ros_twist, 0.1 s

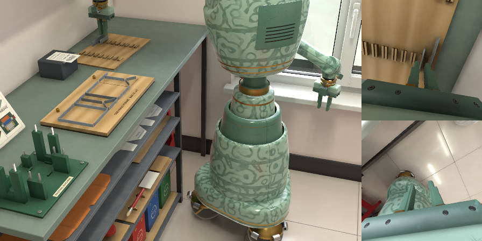R 3 -377 549, 1 1 -100, -87 -50 -1, 30. L 545 495 856, 1 0 -100, 70 71 1, 12. Base. Camera -1539 921 1652, 80 -31 -52, -37 -93 -2

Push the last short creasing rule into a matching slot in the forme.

right_twist: {linear: {x: 0.000, y: 0.000, z: 0.000}, angular: {x: 0.00, y: 0.00, z: 0.00}}
right_gripper: {position: 0.030}
left_twist: {linear: {x: -0.003, y: 0.003, z: -0.013}, angular: {x: 0.00, y: 0.00, z: 0.00}}
left_gripper: {position: 0.012}
cmd_vel: {linear: {x: 0.000, y: 0.000}, angular: {z: 0.00}}
